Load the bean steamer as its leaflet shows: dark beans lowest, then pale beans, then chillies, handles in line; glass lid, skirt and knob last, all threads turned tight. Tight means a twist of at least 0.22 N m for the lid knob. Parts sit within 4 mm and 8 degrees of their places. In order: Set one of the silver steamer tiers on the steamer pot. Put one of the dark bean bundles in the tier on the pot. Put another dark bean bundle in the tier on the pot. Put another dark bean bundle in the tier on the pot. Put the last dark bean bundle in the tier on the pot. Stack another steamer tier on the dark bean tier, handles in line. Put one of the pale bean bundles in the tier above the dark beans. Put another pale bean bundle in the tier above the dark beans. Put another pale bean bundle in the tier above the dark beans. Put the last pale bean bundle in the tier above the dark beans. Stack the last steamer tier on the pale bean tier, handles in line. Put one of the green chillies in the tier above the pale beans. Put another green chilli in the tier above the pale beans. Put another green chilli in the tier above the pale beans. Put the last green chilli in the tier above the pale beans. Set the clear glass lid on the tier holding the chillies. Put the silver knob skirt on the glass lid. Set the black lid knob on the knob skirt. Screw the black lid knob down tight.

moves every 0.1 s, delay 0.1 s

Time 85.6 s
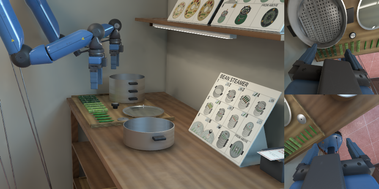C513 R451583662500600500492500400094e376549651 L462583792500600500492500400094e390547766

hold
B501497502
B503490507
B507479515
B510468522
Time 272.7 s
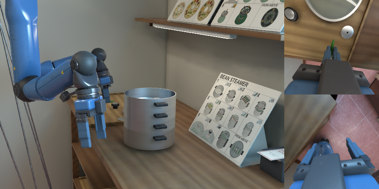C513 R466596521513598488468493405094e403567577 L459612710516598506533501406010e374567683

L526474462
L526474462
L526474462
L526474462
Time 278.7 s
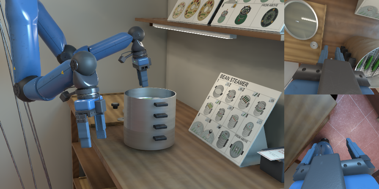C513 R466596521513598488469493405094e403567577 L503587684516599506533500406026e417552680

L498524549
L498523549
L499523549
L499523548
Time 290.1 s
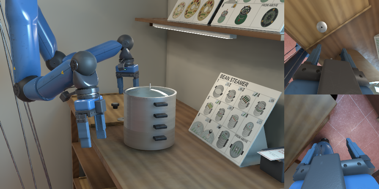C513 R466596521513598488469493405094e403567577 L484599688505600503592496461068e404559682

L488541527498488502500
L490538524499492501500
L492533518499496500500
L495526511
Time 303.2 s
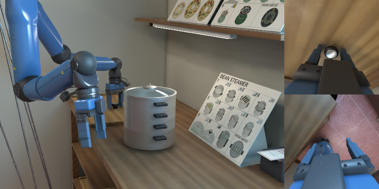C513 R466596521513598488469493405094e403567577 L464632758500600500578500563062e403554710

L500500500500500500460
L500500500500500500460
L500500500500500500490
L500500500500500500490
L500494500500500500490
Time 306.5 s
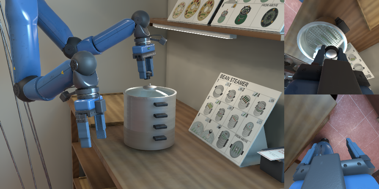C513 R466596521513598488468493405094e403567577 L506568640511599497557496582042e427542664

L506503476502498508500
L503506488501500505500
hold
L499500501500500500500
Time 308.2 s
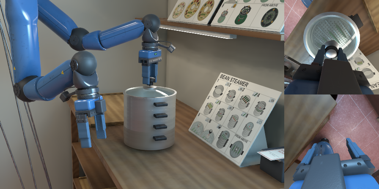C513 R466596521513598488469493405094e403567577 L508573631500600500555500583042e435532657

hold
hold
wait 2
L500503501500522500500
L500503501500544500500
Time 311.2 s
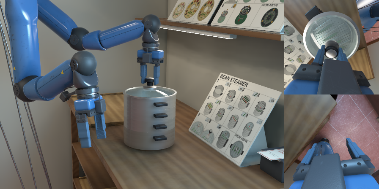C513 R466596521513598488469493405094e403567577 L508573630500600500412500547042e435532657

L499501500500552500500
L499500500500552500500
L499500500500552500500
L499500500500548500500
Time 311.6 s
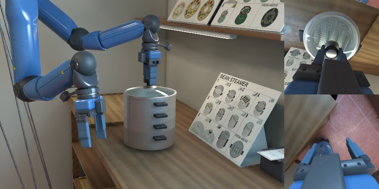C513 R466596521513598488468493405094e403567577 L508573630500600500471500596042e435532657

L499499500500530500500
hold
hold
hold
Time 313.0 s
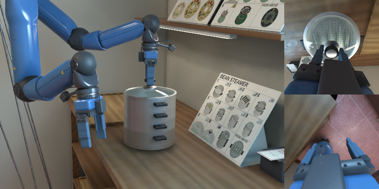C513 R466596521513598488468493405094e403567577 L508573630500600500483500599050e435532657

L500500499500446500500
L501500499500445500500
L501500499500445500500
L501500499500445500500
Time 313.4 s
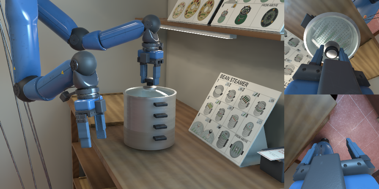C513 R466596521513598488469493405094e403567577 L508573630500600500416500554050e435532656

L500499499500445500500
L500499500500446500500
L501500501500446500500
L501500501500445500500
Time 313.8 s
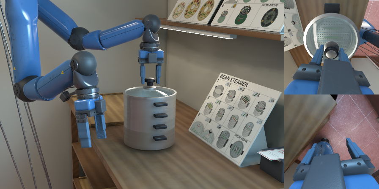C513 R466596521513598488469493405094e403567577 L509573630500600500403500474050e435531656

L500500501500445500500
L500500500500445500500
L500500501500446500500
L500499501500446500500
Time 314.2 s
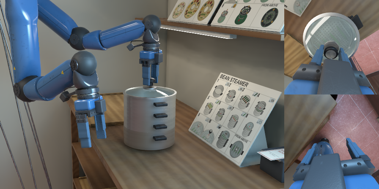C513 R466596521513598488469493405094e403567577 L509573630500600500454500411050e435531656

L500499501500446500500
L500499501500445500500
L500500501500445500500
L499500501500445500500
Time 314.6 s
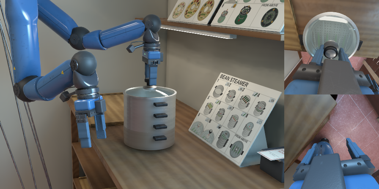C513 R466596521513598488469493405094e403567577 L509573630500600500544500410050e435531656

L499500501500446500500
L499500501500446500500
L499500500500445500500
L499499500500445499500
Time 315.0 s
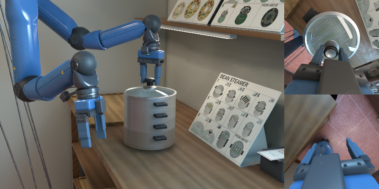C513 R466596521513598488469493405094e403567577 L509573631500600500596500472050e435531656

L499499500500458499500
L499500500500480500500
hold
hold
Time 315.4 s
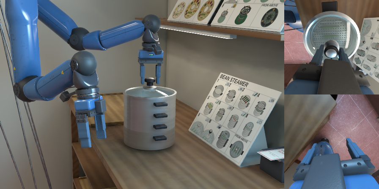C513 R466596521513598488469493405094e403567577 L508573631500600500599500510050e435531656

L500500500500500500460
L500500500500500500460
L500499500500500500460
L500499500500500500460
L500499500500501500490
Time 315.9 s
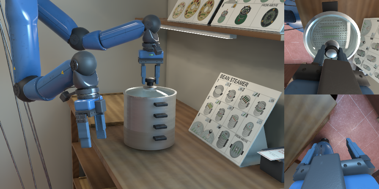C513 R466596521513598488469493405094e403567577 L508573631500600500599500511042e435531656

L500499500500501500490
L500499500500504500490
L500500500500523500500
L500500500500543500500
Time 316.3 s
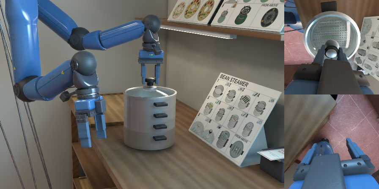C513 R466596521513598488469493405094e403567577 L508573631500600500600500495042e435531656

L500500500500552500500
L500501500500554500500
L500501500500555500500
L500501500500555500500
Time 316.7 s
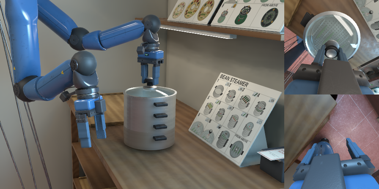C513 R466596521513598488469493405094e403567577 L508573631500600500573500432042e435532656

L500502500500555500500
L500502500500555500500
L500502500500554500500
L500502500500554500500
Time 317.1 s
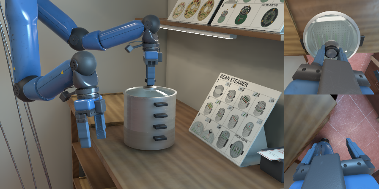C513 R466596521513598488469493405094e403567577 L508573631501600500498500400042e435532657

L500502500500555500500
L500503500500555500500
L500502500500555500500
L500502500500554500500
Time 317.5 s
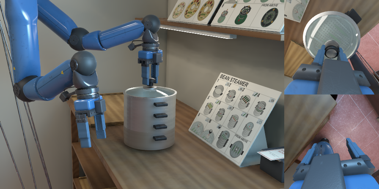C513 R466596521513598488468493405094e403567577 L508573631501600500425500434042e435532657

L500502500500554500500
L500502500500555500500
L500502500500555500500
L500502500500555500500
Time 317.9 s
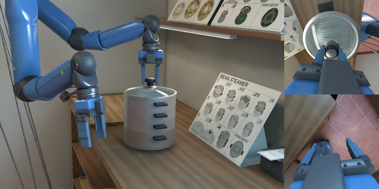C513 R466596521513598488468493405094e403567577 L508573631500600499401500511042e435532657

L500501500500555500500
L500501500500554500500
L500500500500554500500
L500500500500555500500
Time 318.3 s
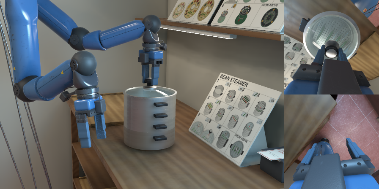C513 R466596521513598488468493405094e403567577 L508573631500600500449500586042e435531657

L500500500500555500500
L500499500500551500500
L500499500500531500500
L500499500500511500500
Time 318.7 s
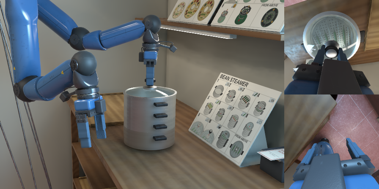C513 R466596521513598488469493405094e403567577 L508573631499600500513500599042e435531657

hold
hold
L500499500500500500510
L500499500500500500508
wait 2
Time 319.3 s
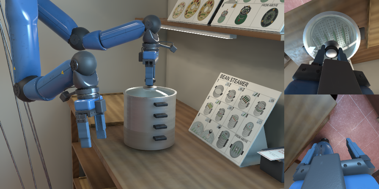C513 R466596521513598488469493405094e403567577 L509573631499600500517500599045e435531657

hold
hold
L499500500500496500500
L499500500500477500500
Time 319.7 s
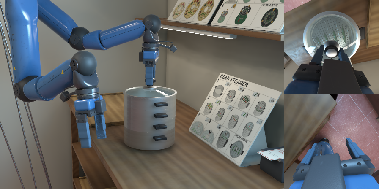C513 R466596521513598488468493405094e403567577 L509573631500600500516500599050e435531657

L500500500500456500500
L500500500500447500500
L500500500500446500500
L499500500500446500500
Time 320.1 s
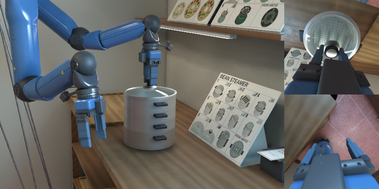C513 R466596521513598488469493405094e403567577 L509573630500600500444500583050e435531657

L499500500500446500500
L500500500500445500500
L500500500500445500500
L500499500500445500500
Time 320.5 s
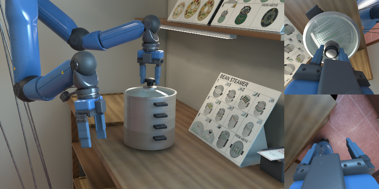C513 R466596521513598488469493405094e403567577 L508573630500600499403500525050e435532657

L500499500500446500500
L500500500500446500500
L500500500500445500500
L500500500500445501500
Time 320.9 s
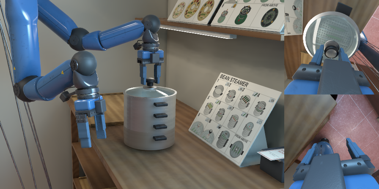C513 R466596521513598488469493405094e403567577 L509573630501600500416500446050e435532657

L500499500500446500500
L499499501500446500500
L499500501500446500500
L500500500500445500500
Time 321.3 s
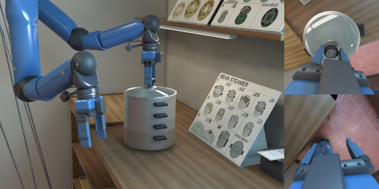C513 R466596521513598488469493405094e403567577 L508573631500600500483500401050e435532657

L500500500500445500500
L500500500500445500500
L500500500500446500500
L500499500500446500500
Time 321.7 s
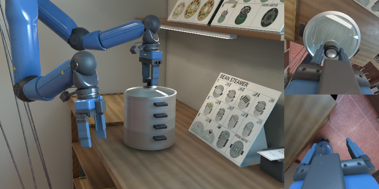C513 R466596521513598488469493405094e403567577 L509573631500600501562500421050e435532656

L499499500500445500500
L499500500500446500500
L500500500500450500500
L500500500500469499500
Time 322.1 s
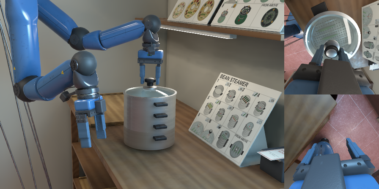C513 R466596521513598488469493405094e403567577 L508573630499600500600501491050e435531656

L500499500500489499500
L500500500500498500500
hold
hold
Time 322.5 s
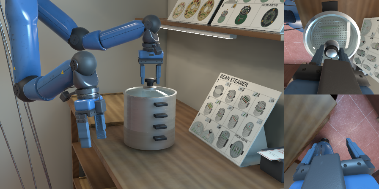C513 R466596521513598488469493405094e403567577 L509573630500600500599500510050e435531656

L499499500500500500460
L499499500500500500460
L500500500500500500460
hold
L500500500500500500490
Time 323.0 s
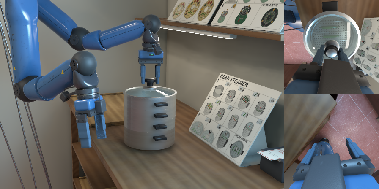C513 R466596521513598488469493405094e403567577 L508573630500600500599500511043e435531656

L500500500500501500490
L500500500500504500490
L500500500500523500500
L500501500500544500500
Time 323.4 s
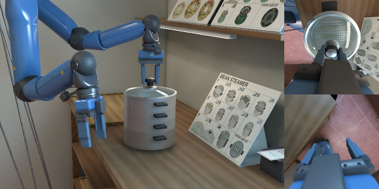C513 R466596521513598488469493405094e403567577 L508573630500600500600500508042e435531656

L500501500500552500500
L500501500500554500500
L500502500500555500500
L500502500500555500500
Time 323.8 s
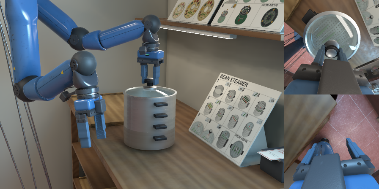C513 R466596521513598488469493405094e403567577 L508573630500600500579500439042e435532656

L500502500500555500500
L500503500500554500500
L500503500500554500500
L500503500500555500500
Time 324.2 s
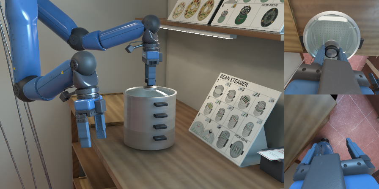C513 R466596521513598488469493405094e403567577 L508573631501600500509500400042e435532657

L500503500500555500500
L500503500500555500500
L500503500500555500500
L500503500500554500500
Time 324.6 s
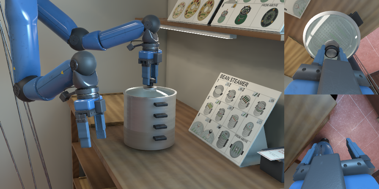C513 R466596521513598488468493405094e403567577 L508573631500600500432500427042e435532657

L500503500500554500500
L500503499500555500500
L500503499500555500500
L500502499500555500500
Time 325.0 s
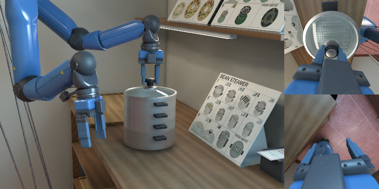C513 R466596521513598488468493405094e403567577 L508573631500600500400500500042e435532657

L500502500500555500500
L500502500500555500500
L499501500500554500500
L499501500500554500500
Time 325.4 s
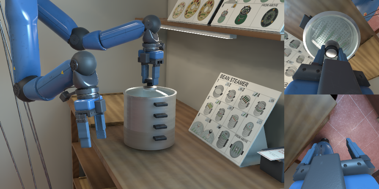C513 R466596521513598488468493405094e403567577 L509573631500600500441500581042e435531657

L500500500500555500500
L500500500500551500500
L499500500500531500500
L499500500500511500500
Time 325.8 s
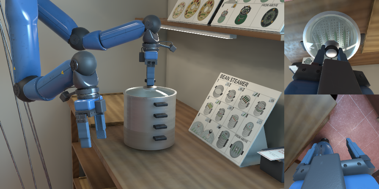C513 R466596521513598488468493405094e403567577 L509573631500600500513500599042e435531657

hold
hold
L500500500500500500510
L500500500500500500508
hold
